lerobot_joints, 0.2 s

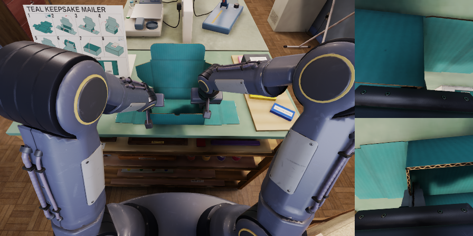R joints -27 32 -11 104 -33 36 41, 509 -106 17, 33 0 -95, 1 100 0, 2. L joints -52 38 -42 115 -44 7 59, 526 104 19, 60 -1 -80, 1 100 0, 2. Torso joints 453. Base. Head 0 54. Camera 44 0 577, 58 0 -81, 0 -100 0
{"right_j1.pos": -27.2, "right_j2.pos": 32.1, "right_j3.pos": -11.1, "right_j4.pos": 103.9, "right_j5.pos": -32.7, "right_j6.pos": 36.2, "right_j7.pos": 40.8, "right_grip.pos": 2, "left_j1.pos": -52.0, "left_j2.pos": 37.6, "left_j3.pos": -41.9, "left_j4.pos": 114.7, "left_j5.pos": -44.3, "left_j6.pos": 7.2, "left_j7.pos": 58.6, "left_grip.pos": 2, "t1.pos": 453.2, "forward.pos": 0.0, "left.pos": 0.0, "turn_left.pos": 0.0, "pan.pos": 0.0, "tilt.pos": 54.4}

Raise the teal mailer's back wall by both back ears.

{"right_j1.pos": -27.7, "right_j2.pos": 32.0, "right_j3.pos": -11.6, "right_j4.pos": 104.6, "right_j5.pos": -33.6, "right_j6.pos": 34.9, "right_j7.pos": 41.6, "right_grip.pos": 16, "left_j1.pos": -53.2, "left_j2.pos": 38.9, "left_j3.pos": -43.7, "left_j4.pos": 115.0, "left_j5.pos": -44.6, "left_j6.pos": 5.3, "left_j7.pos": 59.7, "left_grip.pos": 0, "t1.pos": 452.7, "forward.pos": -0.1, "left.pos": 0.0, "turn_left.pos": 0.0, "pan.pos": 0.0, "tilt.pos": 54.4}
